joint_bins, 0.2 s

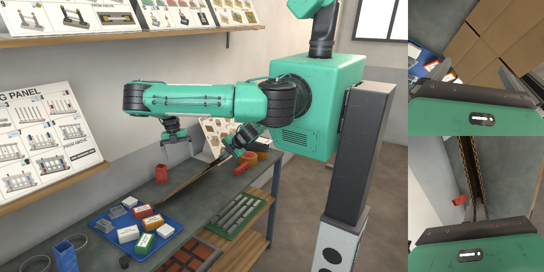R joints 49 29 -94 123 6 -93 2, 459 -52 989, 65 2 -76, -76 -3 -65, 3. L joints 89 29 -113 91 101 -68 4, 571 127 1025, -19 -7 -98, -78 -59 19, 110. Torso joints 835. Base. Camera -259 976 1619, 58 -72 -39, -78 -63 1

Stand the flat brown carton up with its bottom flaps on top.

144 128 150 120 182 131 111 0 135 136 132 125 140 110 77 255 128 128 128 128
